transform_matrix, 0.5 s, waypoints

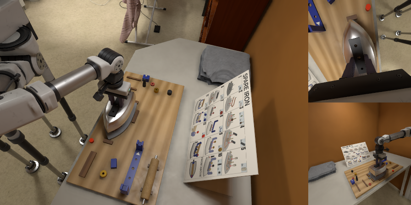R 564 30 133, 0 0 -100, -100 0 0, 28. Base. Camera 786 -374 752, -10 59 -80, 96 27 7
matrix: -0.003 -1.000 0.005 0.564 -1.000 0.003 0.002 0.030 -0.002 -0.005 -1.000 0.133; gripper: 0.028
base: 0.000 0.000 0.000

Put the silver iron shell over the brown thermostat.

matrix: -0.006 -1.000 -0.001 0.565 -1.000 0.006 -0.006 0.031 0.006 0.001 -1.000 0.126; gripper: 0.017
